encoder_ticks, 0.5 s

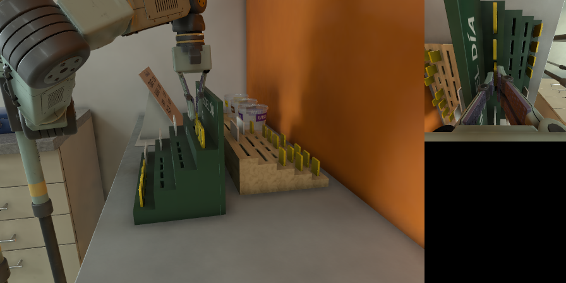R joints 74 112 -61 122 -56 100 146, 564 -29 208, 2 0 -100, -100 -2 -2, 4. Torso joints 617. Base. Camera 504 -763 359, 13 95 -30, 99 -14 -4
2894,3326,1358,3438,1406,3186,3707,4,617,0,0,2048

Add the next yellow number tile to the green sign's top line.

2897,3318,1344,3454,1393,3172,3710,0,617,0,0,2048
